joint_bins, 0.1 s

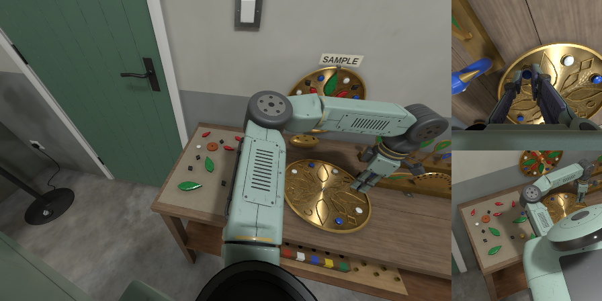R joints -20 106 94 91 74 86 33, 718 -244 826, 0 0 -100, -97 23 0, 17. Torso joints 572. Base. Camera 231 33 1305, 65 29 -70, 41 -91 0

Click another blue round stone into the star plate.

128 127 129 128 129 127 128 17 128 128 128 128
